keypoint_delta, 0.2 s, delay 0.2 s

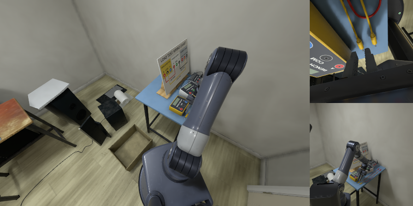R 246 640 410, -30 87 -39, 79 0 -62, 18. Base. Camera 687, 0 79 61, 100 0 0

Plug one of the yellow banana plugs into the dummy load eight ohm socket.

R493509495498500500498500500 B500500500
